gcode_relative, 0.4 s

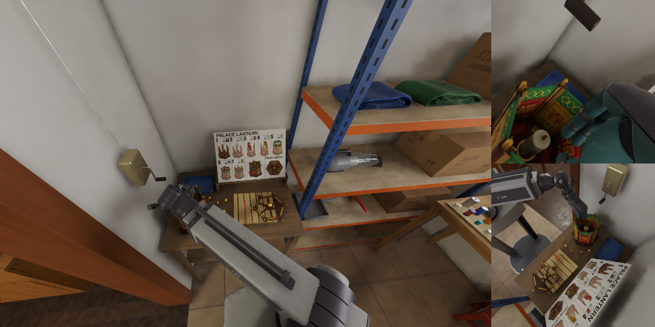R 466 412 227, 1 0 -100, 99 13 1, 16, tips 15 32 122, 23 63 123, 6 63 123, -8 31 78, -18 32 70. Base. Camera 35 167 880, 71 -5 -70, -7 -100 0

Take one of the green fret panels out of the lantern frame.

G91 G1 X-21.0 Y14.6 Z-18.5 A0.0 B0.0 C-4.5 S15.8
